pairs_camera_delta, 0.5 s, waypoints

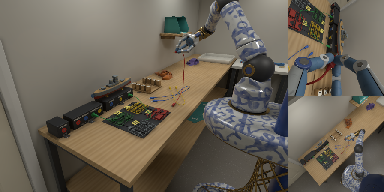R 207 -282 1113, -82 56 -13, -55 -69 48, 4, tips 0 -13 146, 2 1 145, -12 8 146. Base. Camera 514, 0 -91 -41

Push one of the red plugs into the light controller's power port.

position x=+34 y=-135 z=-15 rotation rx=-1.4 ry=+9.2 rz=+8.6 grip=-4 thumb thumb_x=+0 thumb_y=+8 thumb_z=-4 index index_x=-8 index_y=-4 index_z=-5 middle middle_x=+9 middle_y=-7 middle_z=-6 | base forward=+0 left=+0 turn_left=+0.0
